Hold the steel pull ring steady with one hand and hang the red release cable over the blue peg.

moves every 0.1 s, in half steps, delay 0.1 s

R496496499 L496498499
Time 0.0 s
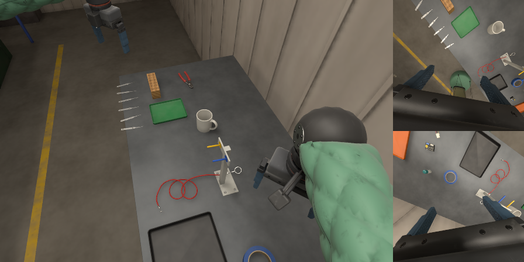C551 R544617298500600500415500553110e525562171 L425603425500600500585500447110e314569367

R496500499 L496500499
R496508499e503510520 L496508499e518520507
R496520499e503522520 L496520499e520532506
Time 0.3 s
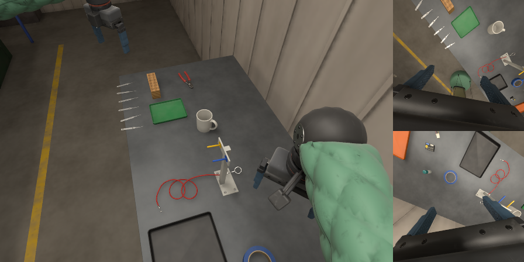C551 R543617297500600500415500553110e525562171 L425603425500600500585500447110e314570367

R497530500e503534520 L497532500e520542506
R497538500e504540518 L497540500e518548507
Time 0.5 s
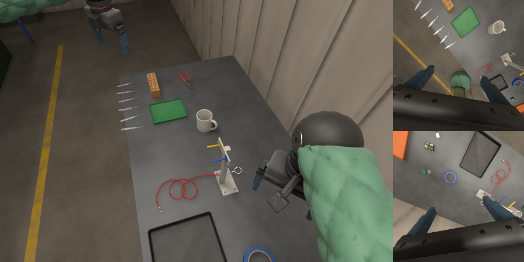C551 R543620297500600500415500553110e525564171 L425606425500600500585500447110e314572367

R496546499e507544518 L497548500e514552509
R496546499e506542517 L496546499e514550509
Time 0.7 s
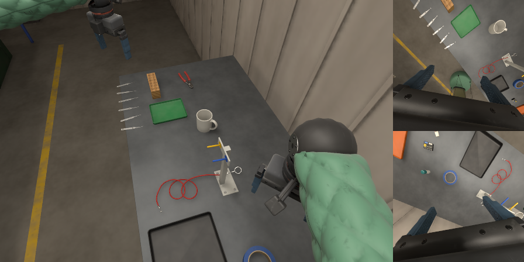C551 R544624298500600500415500553110e525568171 L426610425500600500585500447110e314576367

R496538499e504538518 L496540499e516548507
R497532497e501538518 L496534499e517546506
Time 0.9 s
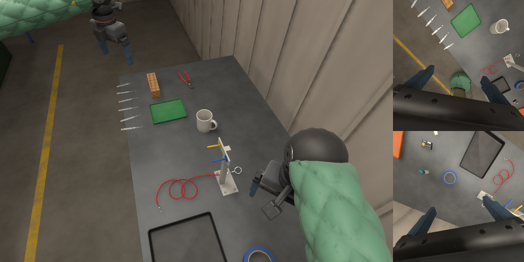C551 R543630298500600500415500553110e526573171 L426616425500600500585500447110e313581367

R497534497e503540520 L496536499e518548504
R497538500e503542520 L496538499e518548504
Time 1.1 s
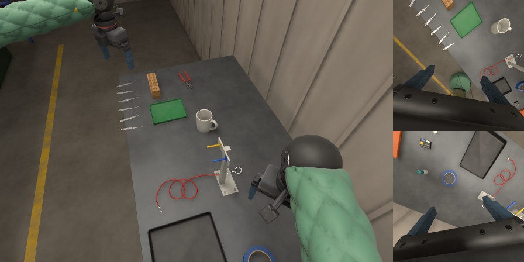C551 R543634297500600500415500553110e526577171 L426620425500600500585500447110e313585367

R497540500e503542520 L496542499e517550506
R497536500e503542520 L497538500e518550507
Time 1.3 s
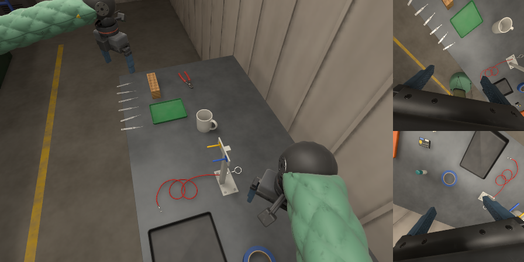C551 R543640297500600500415500553110e526584171 L425626425500600500585500447110e313592367

R496536499e504540518 L497538500e518550507
R496536499e504540518 L496536499e517546506
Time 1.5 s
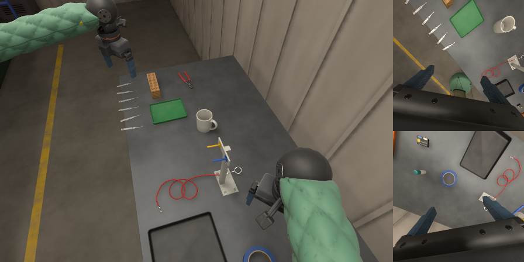C551 R544644298500600500415500553110e526588171 L426630425500600500585500447110e314596367

R496536499e504540518 L496536499e517548506
R497536500e503540520 L496538499e517548506
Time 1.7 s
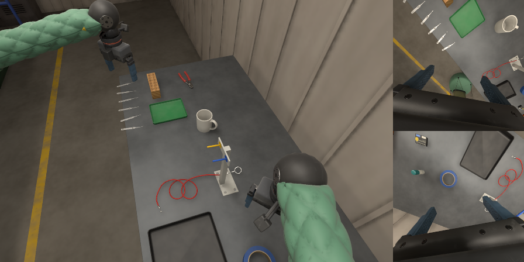C551 R543647297500600500415500553110e526590171 L425633425500600500585500447110e314598367

R497538500e501540518 L496540499e517550506
R497540500e503542517 L496540499e517550506
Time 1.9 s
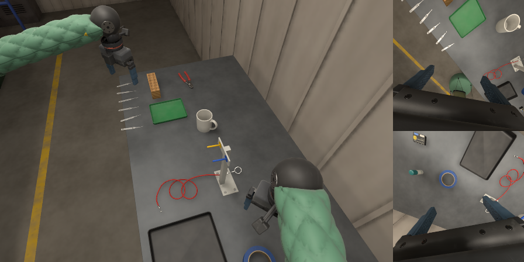C551 R543653298500600500415500553110e526597171 L425639425500600500585500447110e314605367

R496536499e503542517 L497538500e517548506
R497536497e503542517 L499538499e517548506
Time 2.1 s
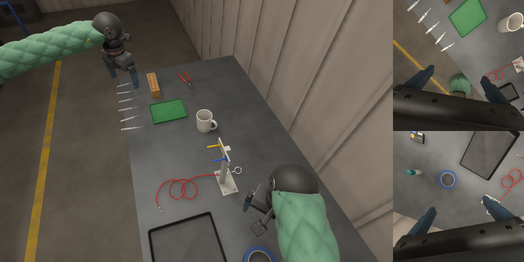C551 R543657298500600500415500553110e526602171 L425643425500600500585500447110e314610367

R497538497e503542517 L497538497e517548506
R496536499e503542517 L496536499e517548506
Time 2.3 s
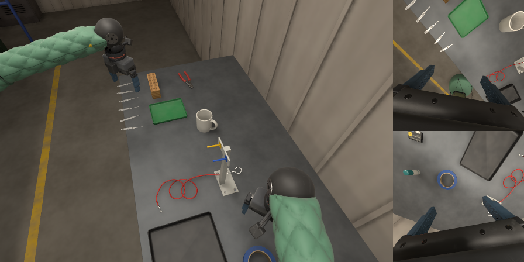C551 R544661297500600500415500553110e526606171 L426648425500600500585500447110e314614367

R497526500e501538518 L497528500e518546504
R497514500e500526520 L497516500e520534503
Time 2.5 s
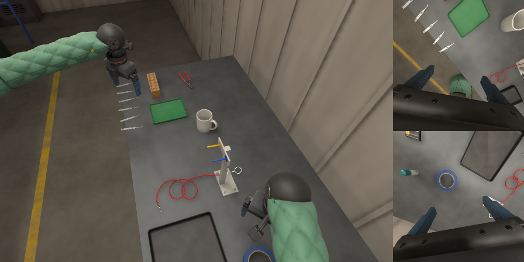C551 R543665297500600500415500553110e526608171 L425651425500600500585500447110e314616367

hold
hold
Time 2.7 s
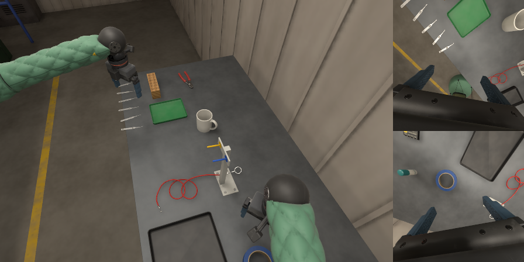C551 R544667298500600500415500553110e525611171 L426653425500600500585500447110e314619367

hold
hold
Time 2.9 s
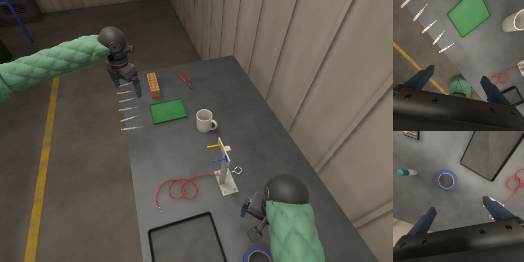C551 R543667297500600500415500553110e525611171 L426653425500600500585500447110e314619367

hold
R497504508503492500497 L500502494500496500500
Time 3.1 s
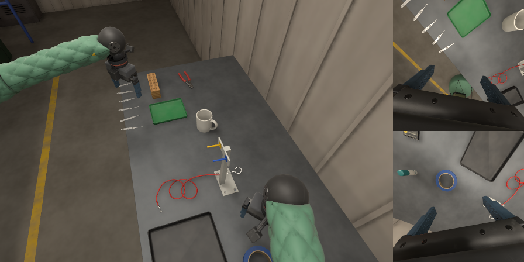C551 R543667297500600500415500553110e525611171 L425653425500600500585500447110e314619367

R496508518503484500493 L503506486500492500495
R496512530504474501500 L509512475500488500500
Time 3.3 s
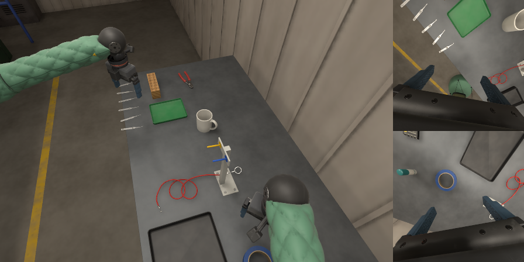C551 R543667298500600501414499552107e526612172 L426653425500600500585500448110e314619367

R496514538507466501495 L514520466500482500490
R496518541508464503500 L520526458500476500500
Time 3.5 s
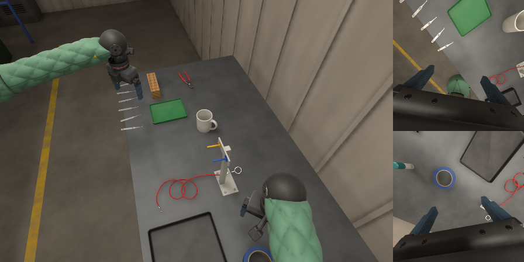C551 R543669301499600502410498544103e527613174 L427655422500600500587500451106e314619367

R494518540508466503495 L521526453501474499495e517494497
R494516540508464503500 L521526451501472499500e517492494
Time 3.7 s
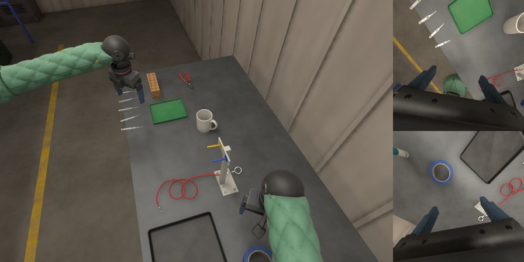C551 R543672307497600505404496528093e530616178 L430659417499600500592501461095e314618366

R493514538508464503495 L521524451499472499495e520496497
R493518541508464503500 L523528449499472499500e524496499
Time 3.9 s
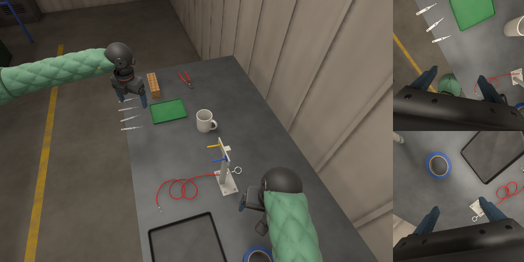C551 R543673310496600507402495518093e531617179 L432661413500600501595501468095e314617365

R494518542508466500495 L524528451500474500495
R496518541508464500500 L524528451500474500500
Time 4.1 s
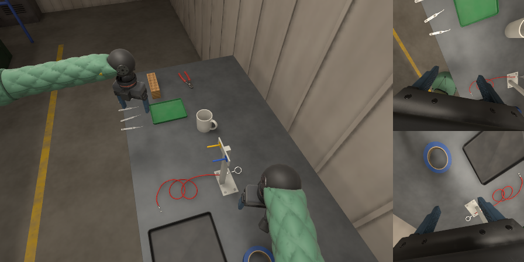C551 R542676316493599510400493501083e534620184 L435665407500600500598500481085e316615364

R494516540508464503496 L523528449499472499495
R494516540508464503500 L521526451499472499500
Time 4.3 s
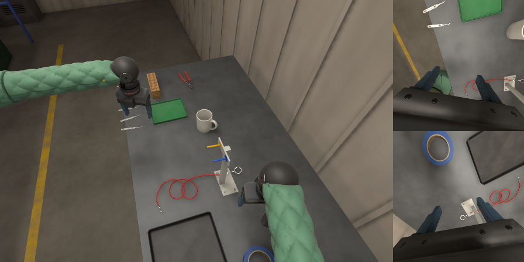C551 R542677319492599511401493491083e535621186 L438667403499600501599501488085e317614363

R493516538508466503495 L521526453500474500495e530490493
R493516538508466503500 L523526452500472500500e533488490
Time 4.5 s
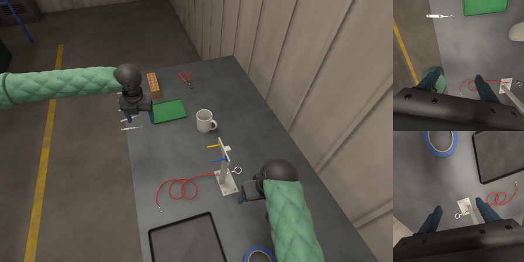C551 R542679323489599513403492478079e536624190 L440670397500600500600500499080e318613363

R494516540508466503495 L523526449500472500495e533492493
R494516540507464501500 L520528452499474499500e534496494
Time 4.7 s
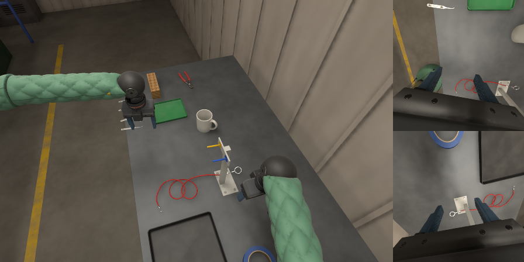C551 R541682328486598514407492465074e538626193 L443674392500600500600500509075e320611361

R493518541507464501495 L523528452499474499495
R491516540508464503500 L523526452500472500500
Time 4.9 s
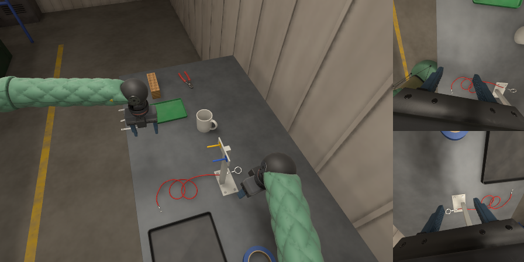C551 R541684332484598514412492453069e539628197 L446677387500600500598500519070e322610359

R493516538510464501495 L523526449501472499495
R494516537510466501500 L524526451501474499500
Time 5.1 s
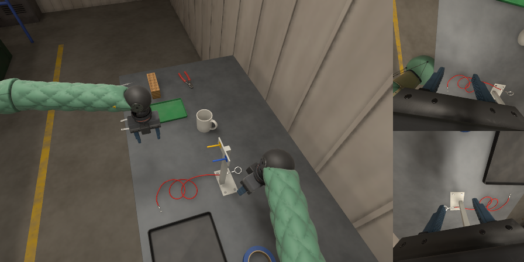C551 R540686336481597514420493441064e540631201 L449680382499600500596501529065e325608358

R494516537507466501496 L521526451500474500495e542492489
R494516540507466501500 L521526453499472499500e545490489
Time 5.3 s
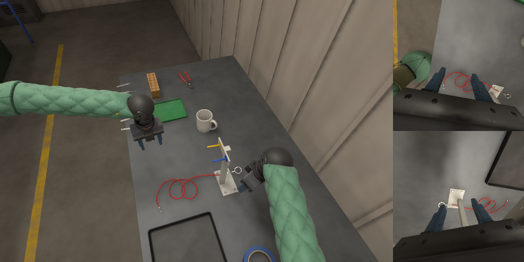C551 R540688341478596515428494431059e541633205 L452683377500600501592500539060e328607356

R494516540508464503495 L523528452499472499495e541504499
R493516538508464503500 L523528452500472500500e542508503
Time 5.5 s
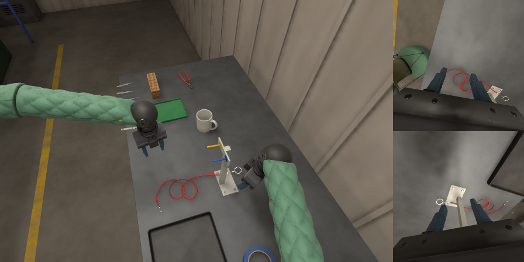C551 R540690346475596514441496420050e542636212 L455687371500600500586500551050e332604354

R494518537507466501495 L523528452500474500495e547504496
R493516538507464501500 L523526449500474500500e548496489
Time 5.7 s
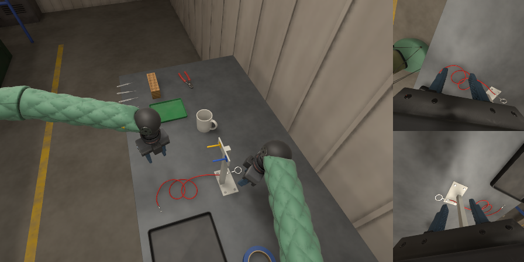C551 R540692349472595514449497414050e542638215 L457690367500600500582500557050e334604354

R493516538508464503495 L523526449500472500495e550496485
R494516537508466503500 L521526451499472499500e550496485
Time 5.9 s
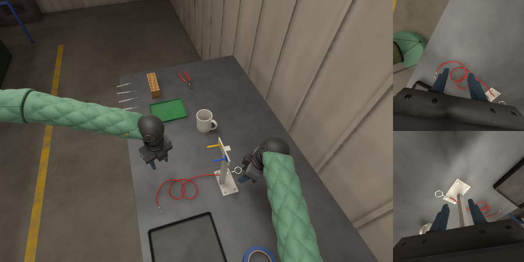C551 R539694353470595512461499408045e542640220 L460693362499600500576500565045e338603352

R494516537508466503495 L523526452500474497495
R494516537507466501500 L523526455501474499500
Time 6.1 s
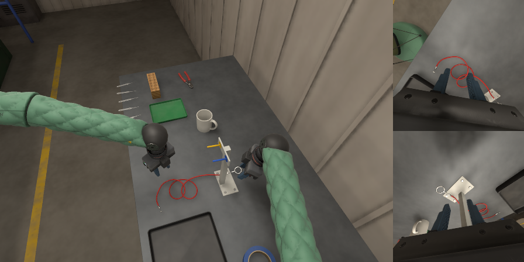C551 R539696357467594511473502404040e542643225 L463696356499600500569500573040e342601349

R493516538508464500496 L521526451500472500496
R494516537507464501500 L520524455500474500500
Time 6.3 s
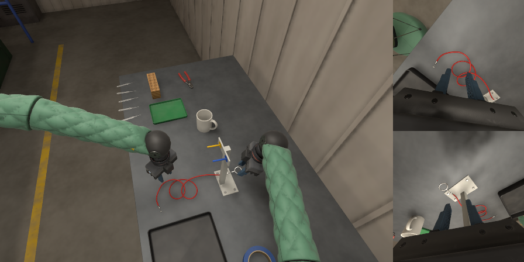C551 R539699361465593509486504401035e542645230 L466699351500600501561500579035e346599346

R494516537508466503497 L519520459500478500500
R494514531507472501500 L513514470500484500500e541502487
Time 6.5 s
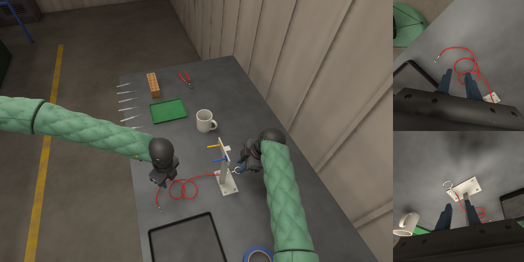C551 R538701365463593506500507400031e541648235 L468702347500600501553500585031e350598343

R496508521506480500500 L506508483499490499500e528506494
R494502511503488500500 L500502492e520510503
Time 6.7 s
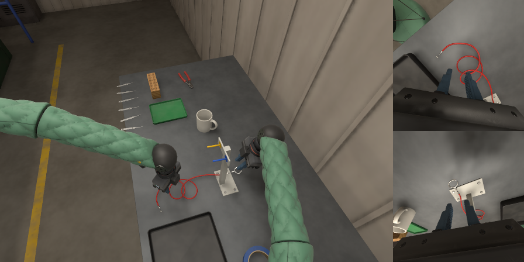C551 R538703369462592505511510401028e540650240 L470704343499600500548500588031e353597341

Le516512510
hold
